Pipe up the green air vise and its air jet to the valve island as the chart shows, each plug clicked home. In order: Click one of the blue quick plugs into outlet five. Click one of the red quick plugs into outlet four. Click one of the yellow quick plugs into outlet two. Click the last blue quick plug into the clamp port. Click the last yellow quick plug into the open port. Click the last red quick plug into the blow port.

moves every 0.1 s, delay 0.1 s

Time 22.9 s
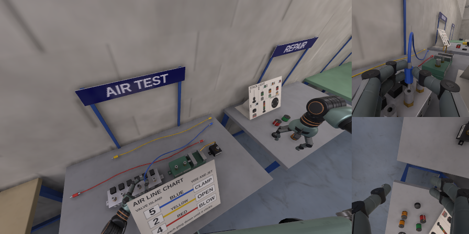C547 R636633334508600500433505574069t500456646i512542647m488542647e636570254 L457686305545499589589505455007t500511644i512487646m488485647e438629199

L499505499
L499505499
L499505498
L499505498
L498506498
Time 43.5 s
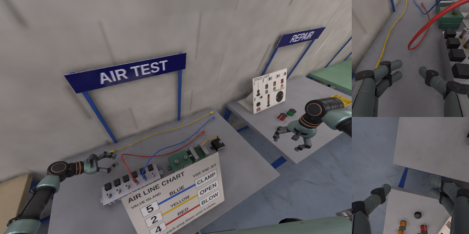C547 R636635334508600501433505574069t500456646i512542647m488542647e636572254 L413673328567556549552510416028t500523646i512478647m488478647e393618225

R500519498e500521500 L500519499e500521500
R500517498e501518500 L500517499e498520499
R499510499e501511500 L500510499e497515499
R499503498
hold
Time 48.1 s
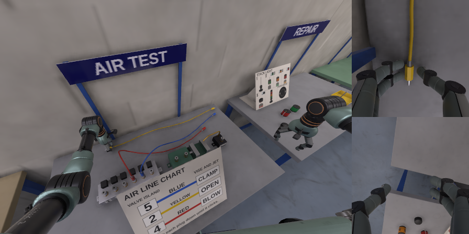C547 R636634334508600500433505574069t500456646i512542647m488542647e636569254 L396679353500600500546500411022t500520645i512481646m488481646e416612276

L500503499
L500503498
L499502499
L499499499
hold
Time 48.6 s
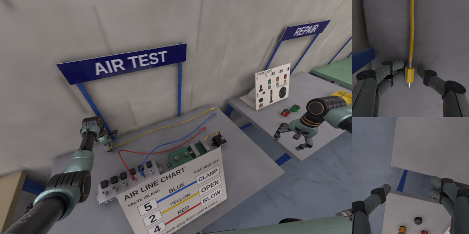C547 R636634334508600501433505574069t500456646i512542647m488542647e636569254 L396681353500600500545500411022t500520645i512481646m488481646e416612277

hold
hold
hold
hold
Lt500495500i500504500m500504500
hold
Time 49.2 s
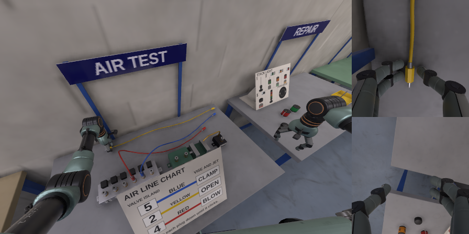C547 R636634334508600500433505574069t500456646i512542647m488542647e636569254 L396680353500600500546500411022t500520645i512481646m488481646e416612276

Lt500495500i500504500m500504500
Lt500495500i500504500m500504500
Lt500495500i500504500m500504500
Lt500501500i500504500m500499500
Lt500498500i500501500m500501500
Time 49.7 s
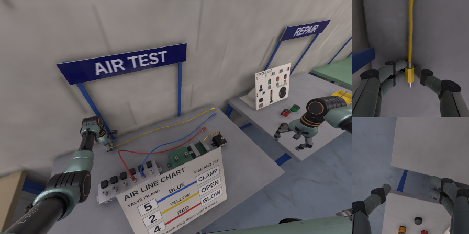C547 R636634334508600500433505574069t500456646i512542647m488542647e636569254 L396680353500600500546500411012t500514646i512486647m488485647e416612277

Lt500488495i500507497m500509497
Lt500476488i500516493m500518492
Lt500469481i500523488m500525488
hold
hold
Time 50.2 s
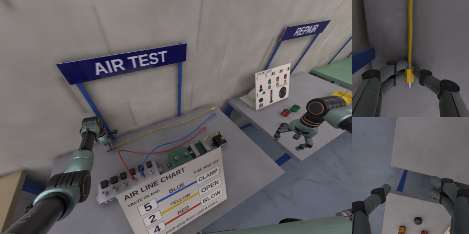C547 R636634334508600500433505574069t500456646i512542647m488542647e636569254 L396680353500600500546500411008t500511645i512488646m488486647e416612276

L500488497500500499500t500472483i500523489
L500477495500501498500
L502479489500502493500
L506487482500503487500
L508495476499504483500
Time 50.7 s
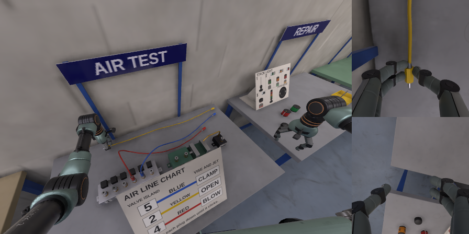C547 R636634334508600500433505574069t500456646i512542647m488542647e636569254 L397674350507600500544497410007t500511644i512488646m488486647e412614272

L509498474499505481500
L509499472500505480500
L509498473500505480500
L510496472501506480500
L510494473501506481500
